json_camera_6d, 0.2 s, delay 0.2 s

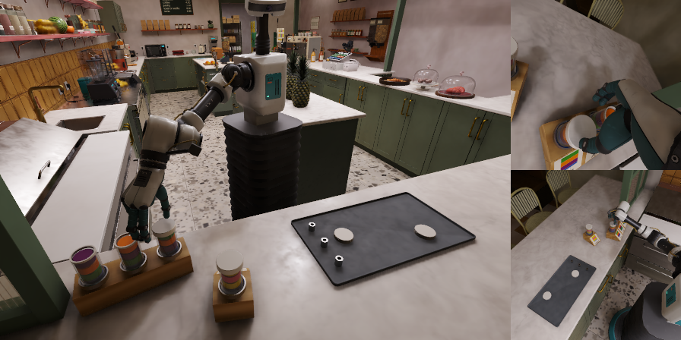R -239 132 614, 3 88 48, -30 47 -83, 70, tips 15 4 124, 24 89 125, 7 89 125, -10 40 65, -21 40 59. Base. Camera 580, -2 -88 -48
{"arm": {"position": [-0.239, 0.132, 0.614], "rotation": [0.954, 0.122, -0.275, -0.300, 0.468, -0.831], "gripper": 0.070, "thumb": [0.015, 0.004, 0.124], "index": [0.024, 0.089, 0.125], "middle": [0.007, 0.089, 0.125], "ring": [-0.010, 0.040, 0.065], "little": [-0.021, 0.040, 0.059]}, "base": [0.000, 0.000, 0.000]}

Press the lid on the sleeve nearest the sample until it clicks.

{"arm": {"position": [-0.243, 0.151, 0.601], "rotation": [0.954, 0.124, -0.274, -0.300, 0.465, -0.833], "gripper": 0.070, "thumb": [0.015, 0.004, 0.124], "index": [0.023, 0.089, 0.125], "middle": [0.006, 0.089, 0.125], "ring": [-0.010, 0.040, 0.066], "little": [-0.022, 0.039, 0.060]}, "base": [0.000, 0.000, 0.000]}
